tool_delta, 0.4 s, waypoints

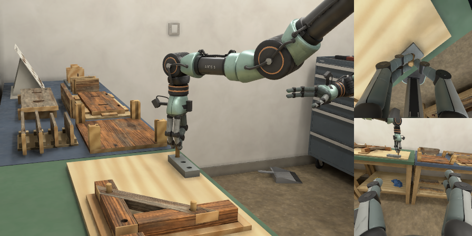R 474 308 1565, -92 16 -36, -39 -14 91, 126, tips 0 -75 146, 12 74 147, -12 74 147. L 7 377 1213, 0 100 0, 43 0 90, 2, tips 0 10 145, 12 -8 147, -12 -10 147. Base. Camera 1304, 0 24 97, 100 -1 0

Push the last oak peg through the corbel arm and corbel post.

R500500500500500500500 L503495453500503500498t500497499i500502499m500503499 B500500500
